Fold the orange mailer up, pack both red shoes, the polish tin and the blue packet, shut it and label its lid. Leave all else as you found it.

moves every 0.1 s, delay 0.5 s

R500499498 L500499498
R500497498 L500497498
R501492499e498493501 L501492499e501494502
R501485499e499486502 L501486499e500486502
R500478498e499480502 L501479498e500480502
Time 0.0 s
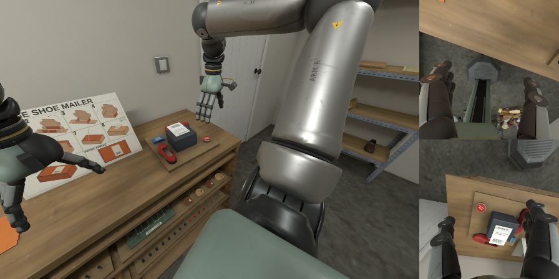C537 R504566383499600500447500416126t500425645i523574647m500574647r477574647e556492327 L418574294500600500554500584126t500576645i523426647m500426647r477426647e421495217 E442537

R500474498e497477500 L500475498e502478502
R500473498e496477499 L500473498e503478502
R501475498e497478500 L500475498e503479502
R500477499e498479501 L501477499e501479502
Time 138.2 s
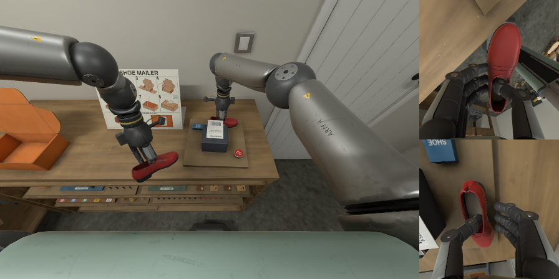C553 R517637389501600505506495600019t500481645i523518647m500518646r477518646e547547318 L450607304508596472570475434000t500507643i523491646m500493645r477495646e388509284 E500553

R502499497
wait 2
R501499497
hold
Rt500503500i500497500m500497500r500497500
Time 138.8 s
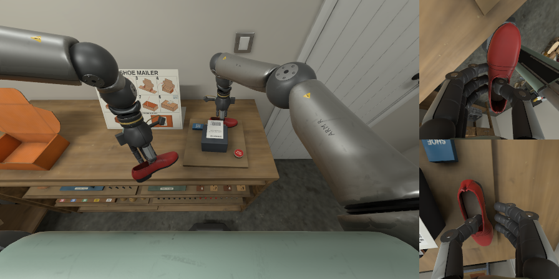C553 R517637389501600505506495600019t500480645i523518647m500518646r477518646e547547318 L450607304508596472570475434000t500507643i523491646m500493645r477495646e388509284 E500553

Rt500505500i500495500m500495500r500496500
Rr500495500
Rt500505500i500495500m500495500r500495500
Rt500500499i500495500m500495500r500495500
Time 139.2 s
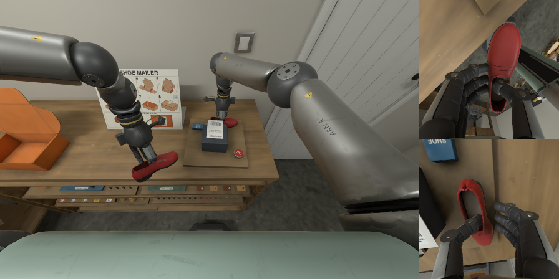C553 R517637388501600505506495600019t500480645i523518647m500518646r477518646e547546318 L450607304508596472570475434000t500507643i523491646m500493645r477495646e388509284 E500553

Rt500499500i500495500m500495500r500495500
Ri500495500m500495500r500495500
Ri500495500m500495500r500495500
Ri500495500m500495500r500495500
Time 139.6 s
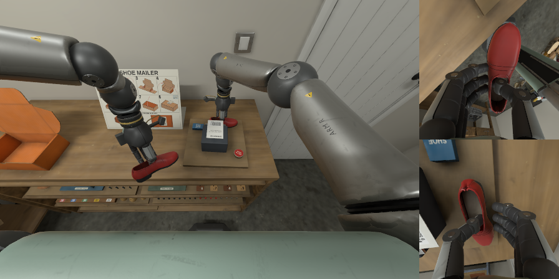C553 R517637388501600505506495600011t500484645i523513647m500513647r477513646e547546318 L450607304508596472570475434000t500507643i523491646m500493645r477495646e388509284 E500553

Rt500503499i500499499m500499499r500499499
Rt500511496i500496498m500497498r500496498
Rt500514494i500495497m500495497r500494497
Rt500510496i500497498m500497498r500495497
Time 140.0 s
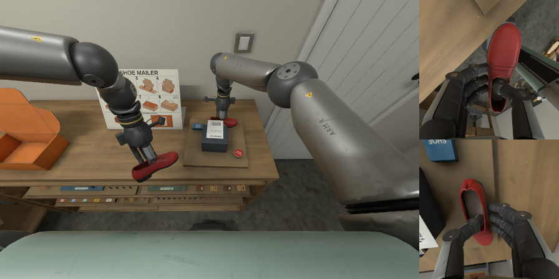C553 R517637388501600505506495600006t500484645i523508647m500507647r477508647e547546318 L450607304508596472570475434000t500507643i523491646m500493645r477495646e388509284 E500553

Rt500510496i500494497m500496498r500494497
Rt500512495i500493497m500495498r500492497
Rt500513494r500492497
Rt500514493i500491496m500493497r500491496
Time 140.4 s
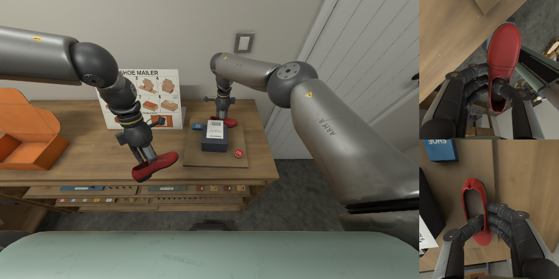C553 R517637388501600505506495600000t500488644i523505646m500504645r477507646e547547318 L450607304508596472570475434000t500507643i523491646m500493645r477495646e388509284 E500553

Rt500515493
R501495498i500491496r500490496
R501490498t500516493i500491496m500493497
R502480497t500516492e500487499
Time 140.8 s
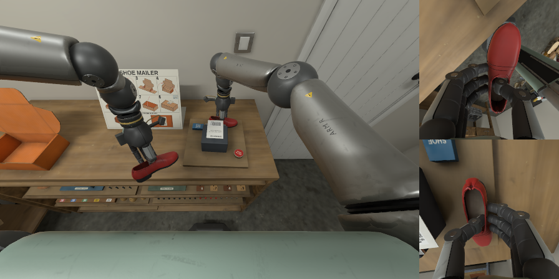C553 R517637388501600505506495600000t500488644i523505645m500504645r477506646e547547318 L450607304508596472570475434000t500507643i523491646m500493645r477495646e388509284 E500553

R502467497t500517492i500490496
R502457497t500519490i500489495m500491496r500489495
R502455495t500521489i500488494r500488494
R505458490m500490495r500487494
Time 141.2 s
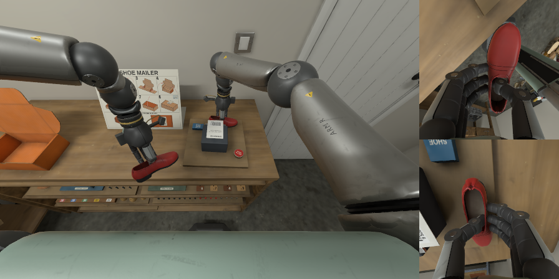C553 R517635389500600505506495600000t500488644i523505645m500503645r477506646e547545318 L450607304508596472570475434000t500507643i523491646m500493645r477495646e388509284 E500553

R509463481i500488494e522468494
R513473472498490500500e534466491
R517483464496471499500e534472491
R517492460495458499500e532477490
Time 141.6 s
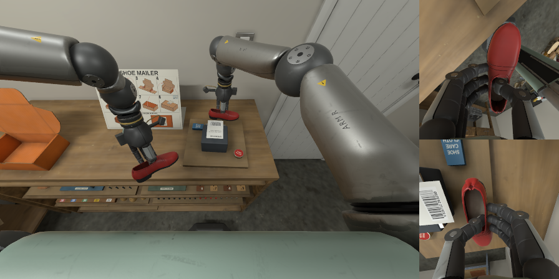C553 R517619388500600506506494600000t500488644i523504645m500503645r477506646e549535317 L450608304508596472570475434000t500507643i523491646m500493645r477495646e388509284 E500553

R517497459494453499500
R517500460494453500500
R517500460494454501500
R517499458494453502500
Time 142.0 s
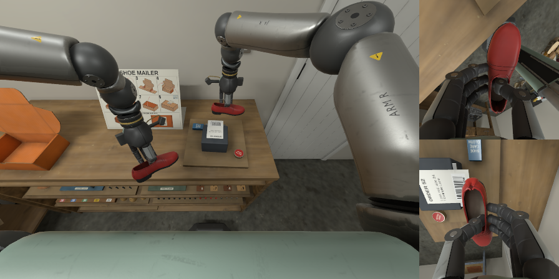C553 R521608379500600504494496600000t500488644i523504645m500503645r477505646e559524314 L451607304508596472570475434000t500507643i523491646m500493645r477495646e388509284 E500553

R517499459494453503500
R517499459494453504500
R517499459494454504500
R517499459495453505500e520488484
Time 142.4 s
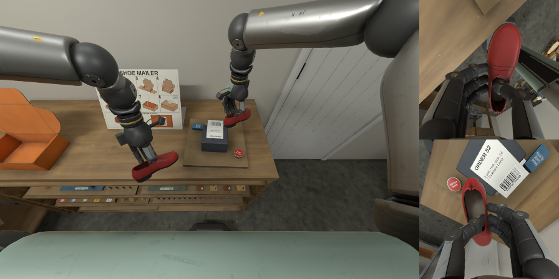C553 R529607360501600497425502566000t500488644i523504645m500503645r477505646e577513308 L450608305508596472570475434000t500507643i523491646m500493645r477495646e388509284 E500553

R517499459495453506500
R518499459494453507500
R517499460494454507500e523501488
R516500460495455508500e526508490
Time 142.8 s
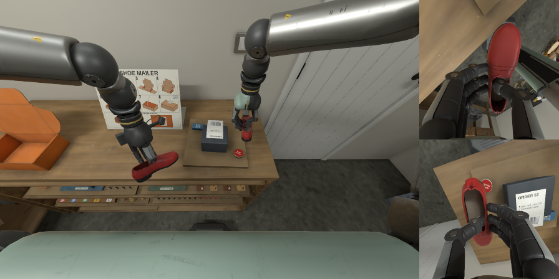C553 R536607342500599490400500501000t500488644i523504645m500503645r477505646e588508302 L450607305508596472570475434000t500507643i523491646m500493645r477495646e387509284 E500553

R517500460495455509500
R518499459494453510500
R517499460494454510500
R512499469496466508500
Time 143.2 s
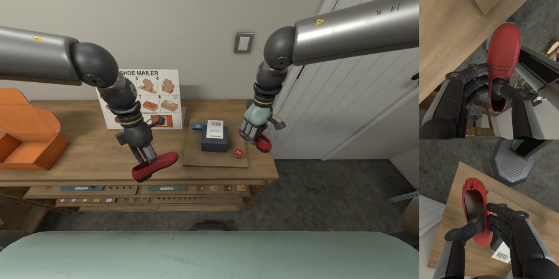C553 R543606325500599483424489436000t500488644i523504645m500503645r477505646e598505294 L450607305508596472570475434000t500507643i523491646m500493645r477495646e387509285 E500553

R505499484498483504500e505498494
Re498497499
hold
hold
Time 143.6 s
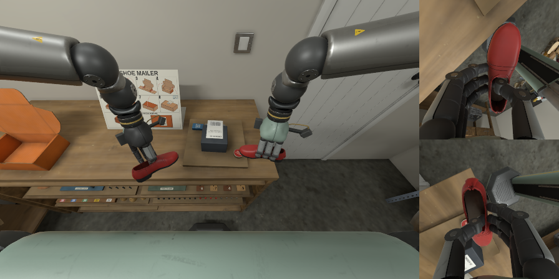C553 R549607310500597477476477406000t500488644i523504645m500503645r477505646e607506289 L450608305508596472570475434000t500507643i523491646m500493645r477495646e387509284 E500553

hold
hold
R500499499 Lt500482490i500513494m500512494
R499499500
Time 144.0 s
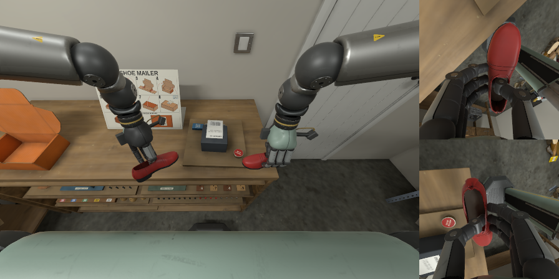C553 R552607304500597474500474403000t500488644i523504645m500503645r477505646e610505286 L450607305508596472570475434000t500507643i523491646m500493645r477495646e387509285 E500553

hold
hold
hold
hold
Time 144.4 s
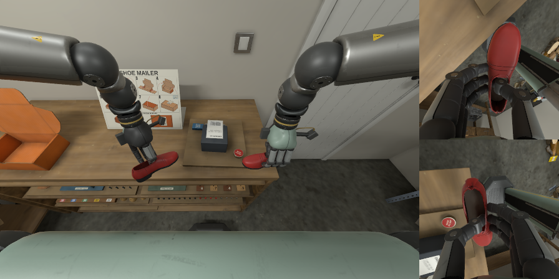C553 R552607304500597474500474403000t500488644i523504645m500503645r477505646e610505286 L450607305507596472570475434000t500507643i523491646m500493645r477495646e387509285 E500553

B500503500
B500507500
Ri500487493r500488494 B500513500
R498499499 B500518500
B500523499
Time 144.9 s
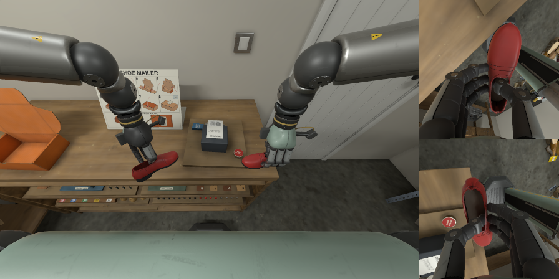C553 R551607304500597474500474403000t500488644i523504645m500503645r477505646e610505286 L450607305507596472570475434000t500507643i523491645m500493645r477495646e387509285 E500553

B500529499
B500534499
B500538499
B500541499
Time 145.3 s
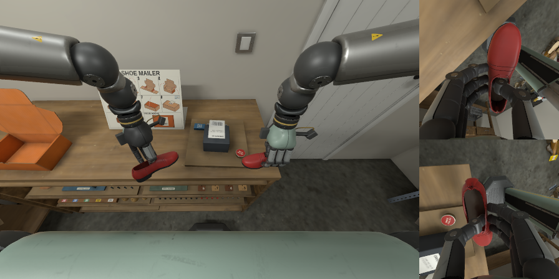C553 R551607304500597474500474403000t500488644i523504645m500503645r477505646e609505286 L450607305507596472570475434000t500507643i523491645m500493645r477495646e387509285 E500553

B500547499
B500551499
B500554499
B500559499
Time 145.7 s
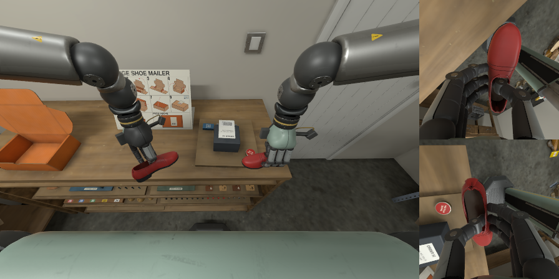C553 R551607304500597474500474403000t500488644i523504645m500503645r477505646e610505286 L450607305507596472570475434000t500507643i523491645m500493645r477495646e387509285 E500553

B500561499
B500565499
B500567499
B500569499
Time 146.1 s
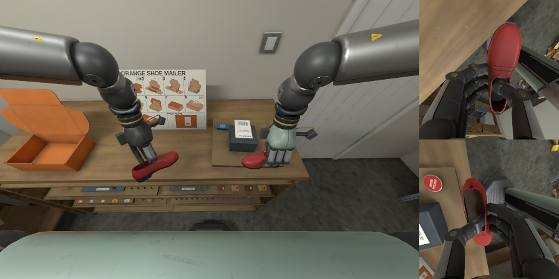C553 R551607304500597474500474403000t500488644i523504645m500503645r477505646e609505286 L450607305507596472570475434000t500507643i523491645m500493645r477495646e387509285 E500553

B500571498
B500571498
B500574499
B500574499
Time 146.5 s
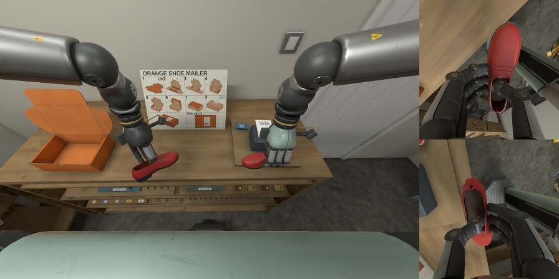C553 R552607304500597474500474403000t500488644i523504645m500503645r477505646e610505286 L450607305507596472570475434000t500507643i523491645m500493645r477495646e387509285 E500553

B500575498
B500575498
B500575499
B500574499
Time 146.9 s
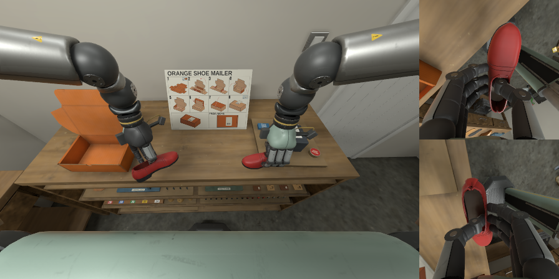C553 R551607304500597474500474403000t500488644i523504645m500503645r477505646e610505286 L450607305507596472570475434000t500507643i523491645m500493645r477495646e387509285 E500553

B500573498
Rt500520490m500490495 B500571498
B500570499
B501566499
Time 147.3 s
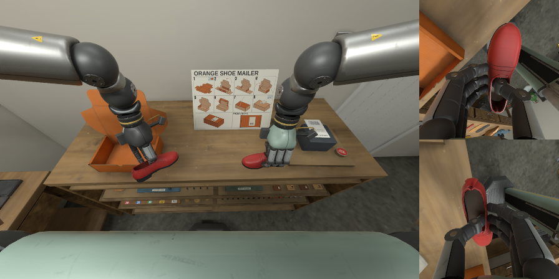C553 R552607304500597474500474403000t500488644i523504645m500503645r477505646e610505286 L450607305508596472570475434000t500507643i523491645m500493645r477495646e388509285 E500553

B501563499
B500561499
B500558499
B500554499
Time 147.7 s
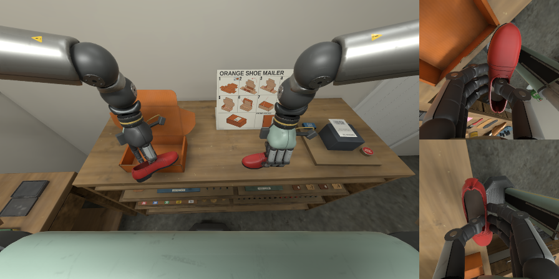C553 R552607304500597474500474403000t500488644i523504645m500503645r477505646e610505286 L450607305508596472570475434000t500507643i523491645m500493645r477495646e388509285 E500553

B500551499
B500546499
B500543499
B500537499
